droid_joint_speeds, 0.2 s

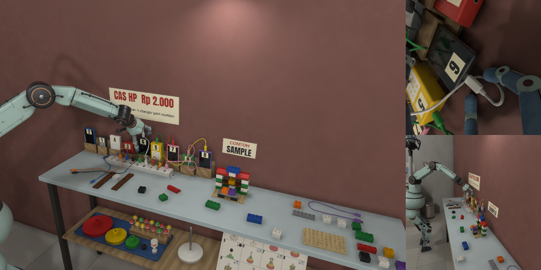R joints 50 47 67 60 38 -78, 569 -514 185, 71 -12 -70, 68 -14 72, 81, tips 0 -93 142, 24 10 146, -25 10 145. Torso joints 282. Base. Camera -843 -1049 829, 91 13 -39, 16 -99 4

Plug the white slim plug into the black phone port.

[-0.08, 0.02, -0.35, -0.91, 0.20, 0.89, 0.33, 0.000, 0.000, 0.000, -0.011, -0.008, -0.005, 0.020, -0.010, -0.005, 0.000, 0.000, 0.000, 0.00]
